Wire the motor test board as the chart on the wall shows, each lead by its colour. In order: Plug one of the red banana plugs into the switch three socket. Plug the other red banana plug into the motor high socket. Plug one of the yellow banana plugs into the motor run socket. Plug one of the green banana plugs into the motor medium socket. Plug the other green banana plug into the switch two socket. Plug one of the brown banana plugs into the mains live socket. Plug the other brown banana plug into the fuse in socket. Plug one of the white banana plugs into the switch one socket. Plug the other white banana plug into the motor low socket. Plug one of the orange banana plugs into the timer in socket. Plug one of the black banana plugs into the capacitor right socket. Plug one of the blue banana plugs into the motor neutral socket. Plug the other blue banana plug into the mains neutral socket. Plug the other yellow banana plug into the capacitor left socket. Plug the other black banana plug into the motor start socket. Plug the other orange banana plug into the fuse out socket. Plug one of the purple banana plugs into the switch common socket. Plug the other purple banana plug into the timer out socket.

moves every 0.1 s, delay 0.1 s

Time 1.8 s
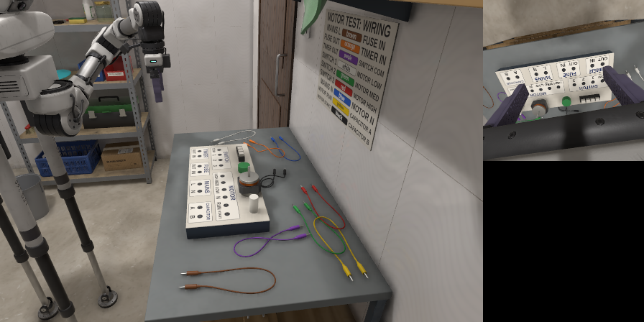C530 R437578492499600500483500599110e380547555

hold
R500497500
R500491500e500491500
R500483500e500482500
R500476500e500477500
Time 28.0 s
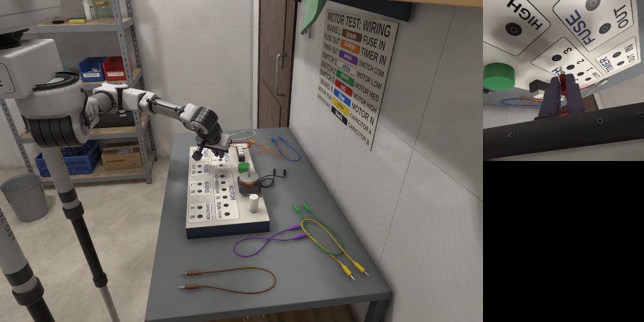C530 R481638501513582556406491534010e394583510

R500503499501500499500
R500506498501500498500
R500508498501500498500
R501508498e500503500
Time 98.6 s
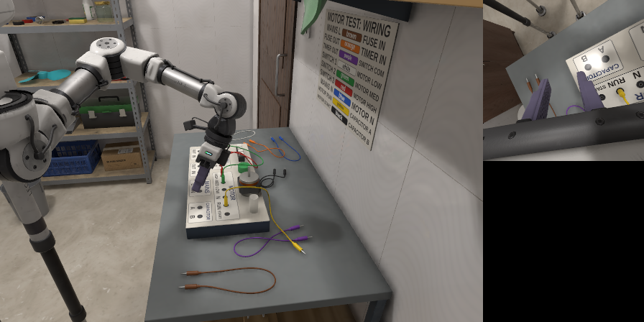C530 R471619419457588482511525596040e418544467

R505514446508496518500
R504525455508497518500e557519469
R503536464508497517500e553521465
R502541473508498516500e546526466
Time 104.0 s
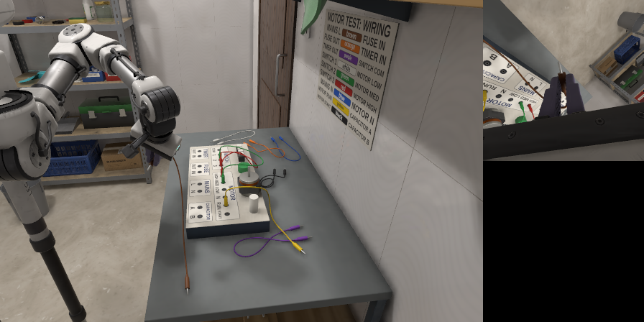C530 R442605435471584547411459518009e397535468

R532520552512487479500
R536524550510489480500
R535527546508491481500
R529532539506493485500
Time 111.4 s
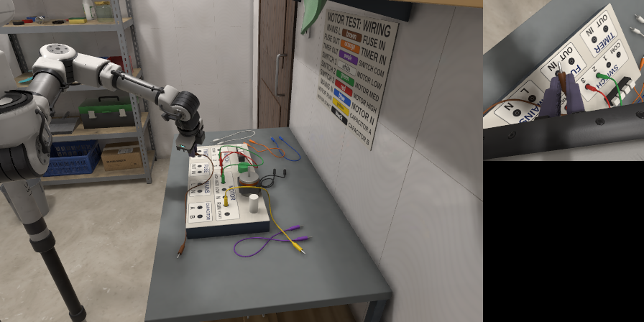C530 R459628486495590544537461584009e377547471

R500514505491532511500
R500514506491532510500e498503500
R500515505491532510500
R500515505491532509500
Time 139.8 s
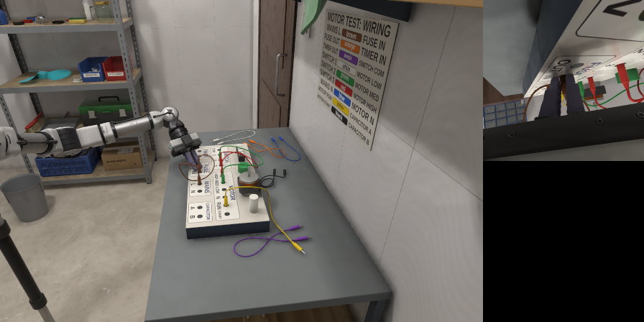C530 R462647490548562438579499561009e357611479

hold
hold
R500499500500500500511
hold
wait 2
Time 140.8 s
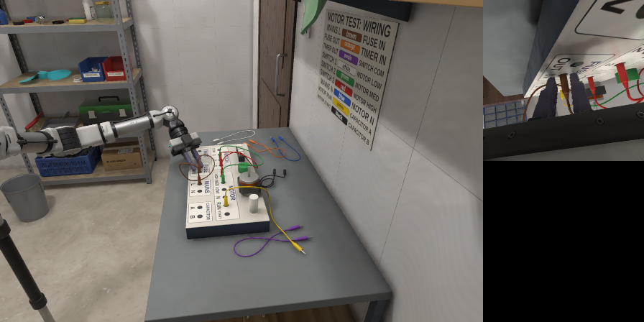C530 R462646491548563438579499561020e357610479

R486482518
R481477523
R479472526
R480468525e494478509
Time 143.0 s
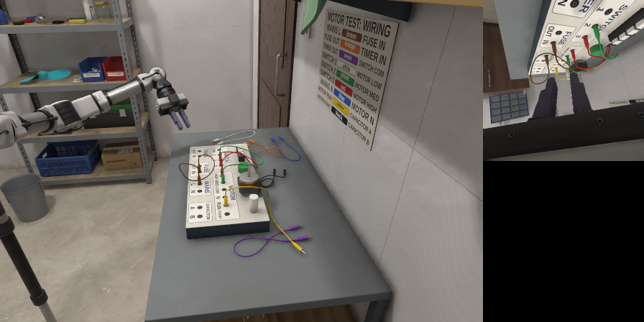C530 R450617517548563439579499561020e355594493

B512529500
B513532500
B514535500
B515537500
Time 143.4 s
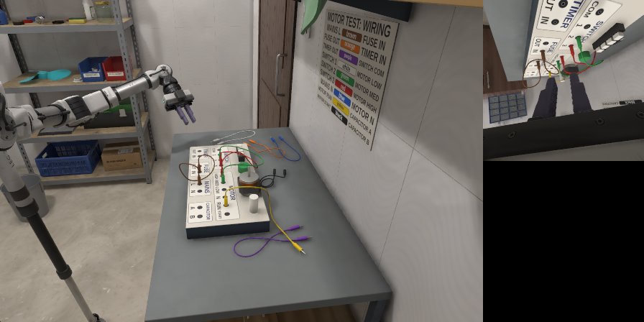C530 R453617529548563439579499561020e359594506

B516539500
B517541499
B517542499
B518543500
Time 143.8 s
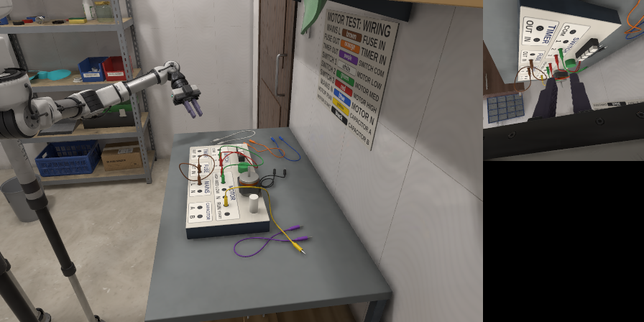C530 R458617546548563439579499561020e364594523

B518544500
B519545500
B519546500
B518546500
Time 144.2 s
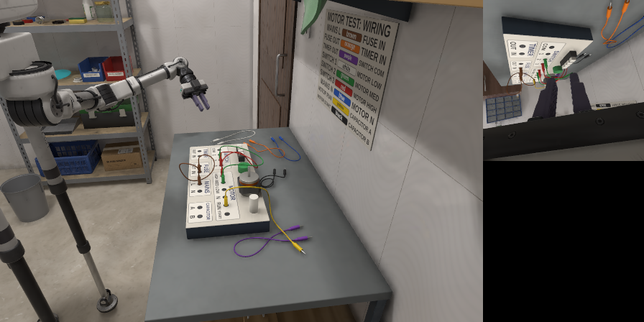C530 R464617566548563438579499561020e370594543

B518545500
B518545500
B518544500
B518543500
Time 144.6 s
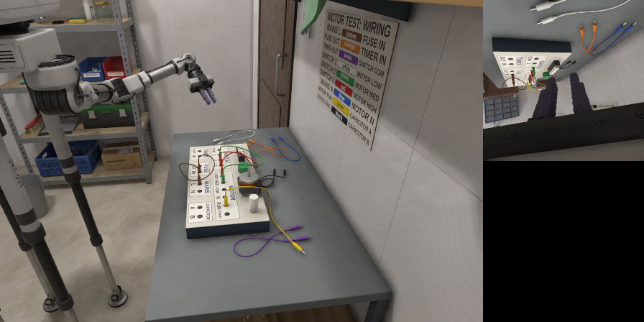C530 R470617586548563439579499561020e375594563

B517541500
B516539500
B515537499
B514535499
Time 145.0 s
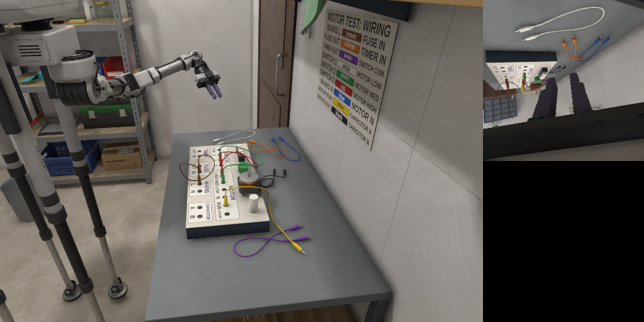C530 R475617605548563438579499561020e381594582

B513532500
B512529500
B511526500
B510524500
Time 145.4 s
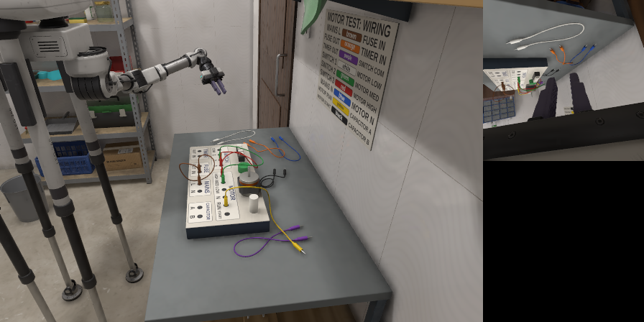C530 R480617619548563438579499561020e385594596

B508521500
B507517500
B505513500
B504509500
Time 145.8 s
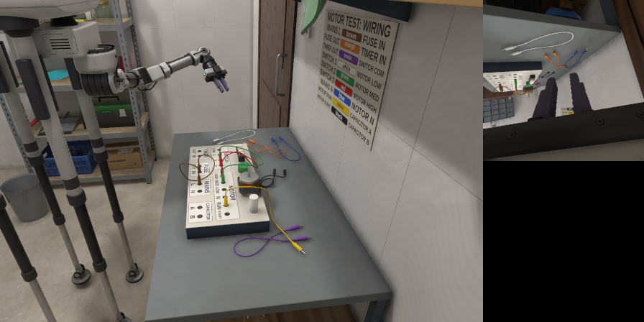C530 R482617629548563438579499561020e388594605

B502505500
hold
hold
hold
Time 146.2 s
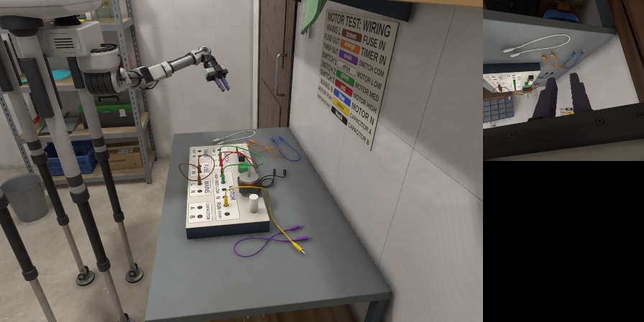C530 R483617631548563438579499561020e388594608

hold
R500500500500500500520
R500498498499499503500
R499495494498498506500
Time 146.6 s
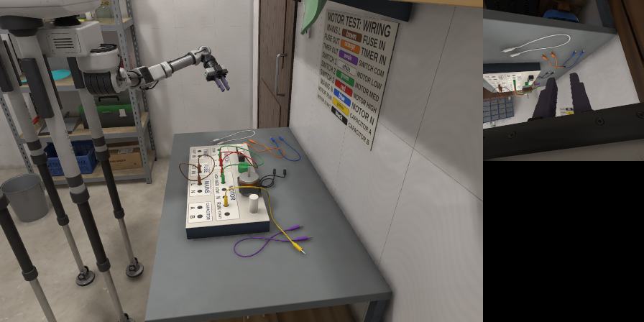C530 R483617631548563438579500561023e388594608

R498491489496497512500
R497487484493496518500
R497485478492494524500
R496486471492493528500e506479503
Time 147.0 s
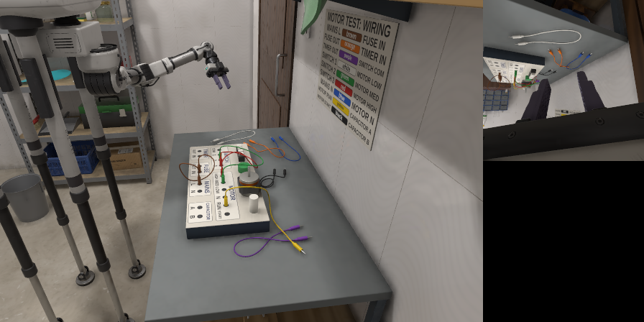C530 R482612626537567436574520564040e390590609

R495489466493492530500e506480503
R494493463494491531500e506484502
R495498461496491531500e506484501
R495500459497491531500e505477501
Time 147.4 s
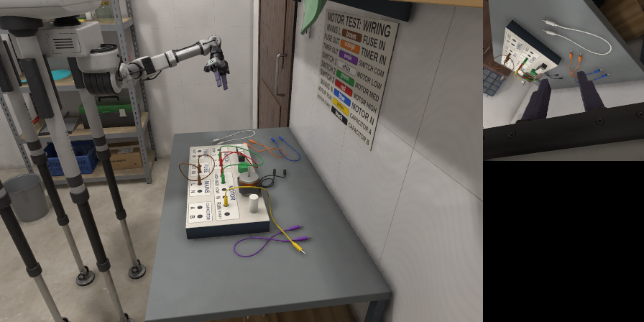C530 R480608611514573433548554569040e392582610

R495502458499490531500e507475501
R495504459501490531500e512480500
R496508463503490531500e516487498
R497514468504490531500e521490497
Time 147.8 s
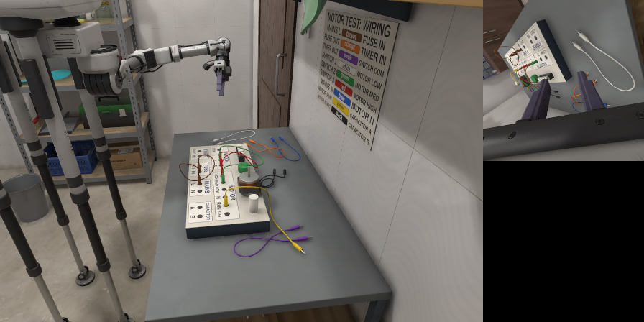C530 R477610593490574434509567574040e395573610

R497522474506490531500e525494496
R498530480508491530500e528500495
R500535485509491529500e531501493
R500538487511491529500
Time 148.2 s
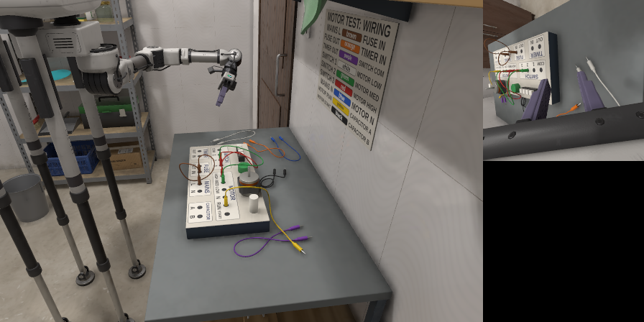C530 R476620583466571439470554579040e405571608

R499540488513492529500
R500539488514493527500e536509485
R500534489513494523500e535502485
R500528492512495518500e530501486
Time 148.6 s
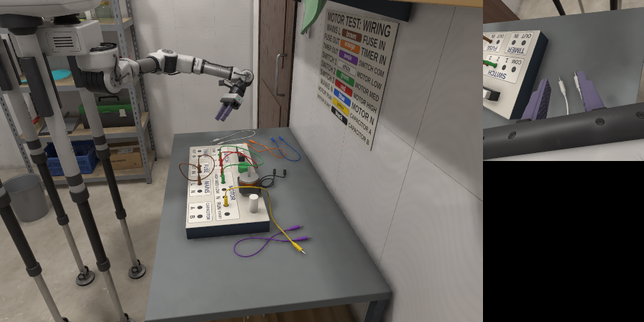C530 R476636578444563446445520581040e420574603

R500520495509497513500e519505489
R501511497505498508500e513503492
R500506498e507501496
R500502499501500501500e501501499
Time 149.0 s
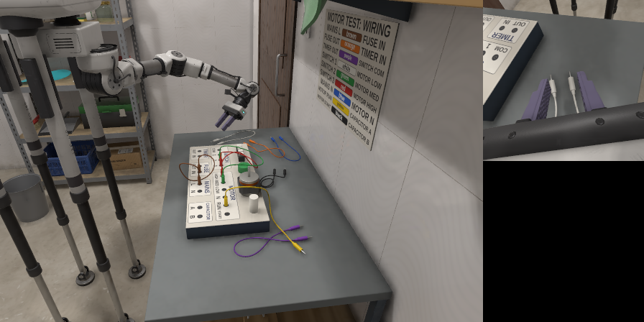C530 R476644576436558451440501580040e430575598

R500500500
hold
R499501500500500500484
R497506500
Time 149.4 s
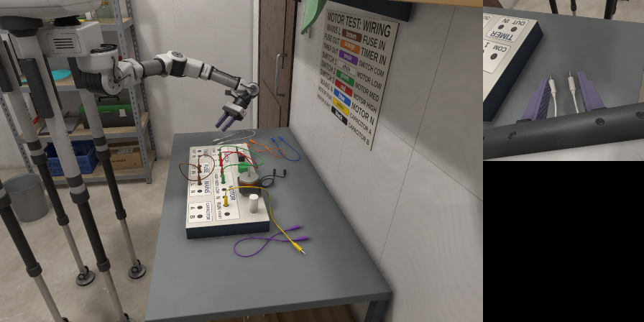C530 R475644576435559451440500580040e430575597

R494513499
R491519499
R490523499
R492522499
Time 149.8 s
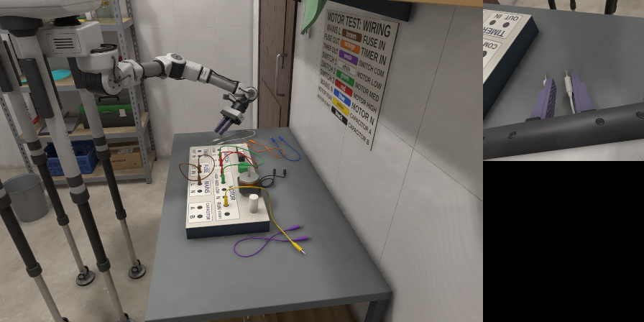C530 R472650575435559451440500580024e429578598

R496518498e499508499
R498513499e503503498
R499507500e501503499
R500503500e499502500
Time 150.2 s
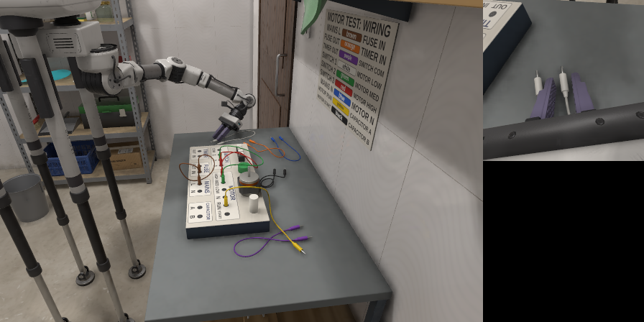C530 R471657575435558451440500580024e428582598

hold
hold
hold
R500500500500501500476
hold
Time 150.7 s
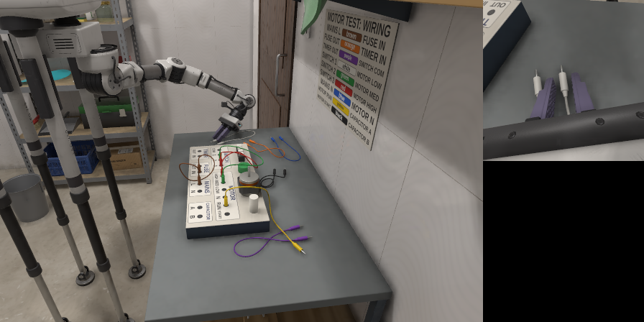C530 R471658575435559451440500580024e428582598

R500500500500500500500
hold
hold
hold
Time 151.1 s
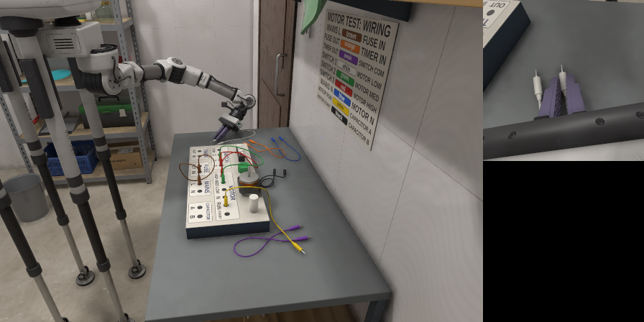C530 R471658575435559452440500580010e428582598

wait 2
R500496500
R500491500499500499500
R500483498497502495500
R500476496494504490500
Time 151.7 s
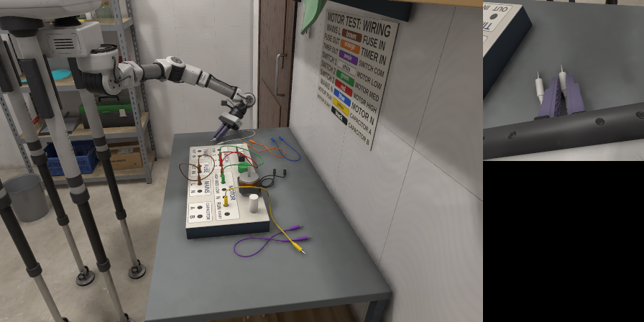C530 R471655575436559451440502580010e428581598

R500469494491506484500e478480513
R500463492488509479500e473478514
R500461491487511475500
R501461489486513473500
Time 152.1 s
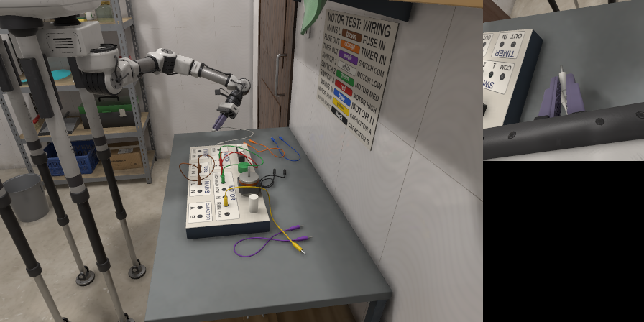C530 R471641572447567449454528584010e419573604

R501461488487514472500
R501463487489515471500
R502468483490515470500
R503474478492516470500e473501506
